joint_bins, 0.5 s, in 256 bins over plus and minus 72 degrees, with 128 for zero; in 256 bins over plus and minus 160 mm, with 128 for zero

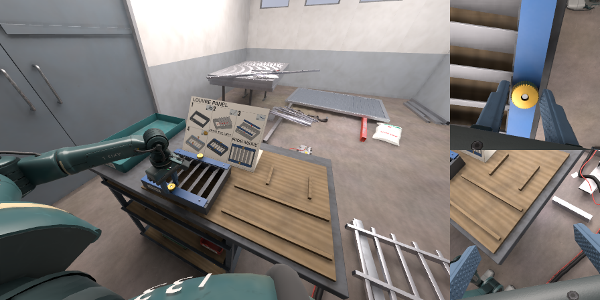R joints -7 55 51 123 -81 100 -19, 348 -391 289, 53 48 -70, 64 -77 -5, 110. L joints 55 71 -64 112 -103 87 -62, 395 341 81, 0 0 -100, -98 19 0, 37. Torso joints 457. Base. Camera 111 28 538, 75 26 -61, 32 -95 0

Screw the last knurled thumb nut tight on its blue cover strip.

128 128 128 128 128 128 128 255 128 128 128 128 128 128 129 52 128 128 128 128
